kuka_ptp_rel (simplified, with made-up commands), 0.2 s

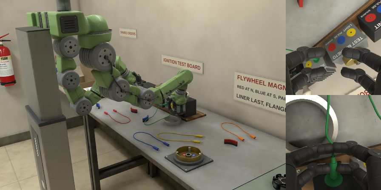R joints -10 25 25 54 159 124 62, 597 -8 44, 0 38 -93, 1 93 38, 0, tips 18 -5 128, 18 4 130, -18 10 128, -18 -11 128. L joints 3 -6 12 131 140 119 7, 516 223 152, 66 4 -75, 47 76 45, 24, tips 18 20 131, 18 -20 130, -18 -20 131, -18 20 131. Torso joints 666. Base. Camera -375 -1311 673, 48 82 -30, 85 -52 -5

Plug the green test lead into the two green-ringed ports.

R: PTP_REL {A1 0.08, A2 1.77, A3 -1.17, A4 -1.50, A5 0.67, A6 -1.19, A7 0.31}
R: GRIP(0.4)
L: PTP_REL {A1 -0.01, A2 0.12, A3 -0.04, A4 -0.17, A5 0.02, A6 -0.05, A7 0.03}
